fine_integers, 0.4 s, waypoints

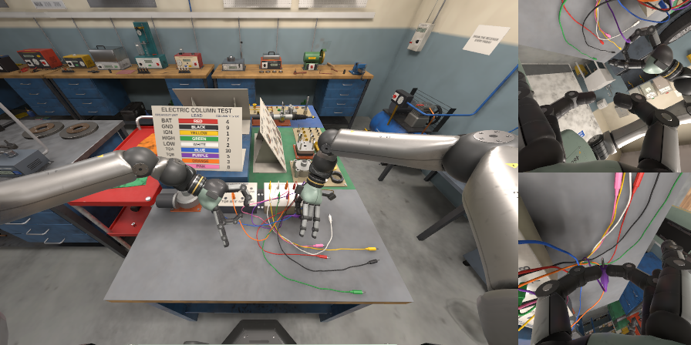R 484 -151 114, -37 27 -89, -93 -16 34, 4, tips 0 -13 127, 23 83 143, 0 9 130, -23 81 144. L 433 41 239, -18 -82 -54, 71 -49 51, 22, tips 0 21 129, 23 -103 129, 0 -19 130, -23 -103 129. Base. Head 0 44. Camera 139 1 690, 72 0 -70, 0 -100 0
48390,-15091,11436,22446,-20019,-7360,394,0,-1271,12746,2303,8329,14312,0,893,12970,-2303,8054,14400,43293,4119,23867,20750,7678,-6518,2235,0,2097,12871,2303,-10288,12887,0,-1908,13018,-2303,-10294,12885,0,0,0,-10,7682

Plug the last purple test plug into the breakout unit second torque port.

47206,-7380,13913,22556,-18121,-11608,0,0,267,11705,2303,8226,14313,0,-1515,11090,-2303,7802,14547,43228,4120,23901,20750,7676,-6509,2216,0,2085,12876,2303,-10243,12922,0,-1940,13006,-2303,-10253,12912,-7,7,1,-29,7686
